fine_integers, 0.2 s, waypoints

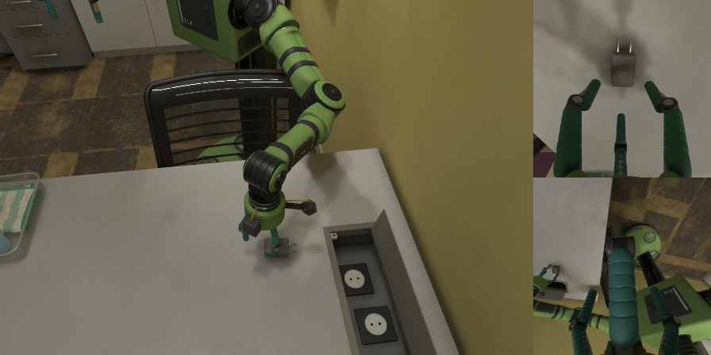R 444 14 1175, 0 0 -100, 0 -100 0, 102. L 470 525 814, 2 -2 -100, 35 94 -1, 72. Camera 812 835 1578, -48 -42 -77, -63 77 -3
44382,1423,117467,-31409,-15,-2,10194,46965,52492,81448,5539,30696,-277,7181

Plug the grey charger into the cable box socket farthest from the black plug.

44378,1450,117467,-31413,-13,-1,10200,46987,52626,78748,5460,30237,-866,7183
